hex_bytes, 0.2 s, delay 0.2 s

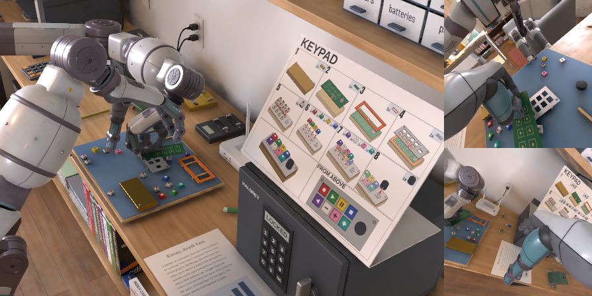R -163 678 1009, 0 100 0, 92 0 40, 119, tips 21 -14 152, 30 130 154, 6 130 155. L -209 941 1319, -1 100 -1, 93 1 37, 0, tips 24 -41 134, 27 -67 137, 8 -56 79. Camera 1018, 1 57 82, 100 -1 0

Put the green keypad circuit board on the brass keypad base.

7FF7FF80080080080000080080080080080080080080080073E78A7F67E580BACDFFF800800800800800800800800800
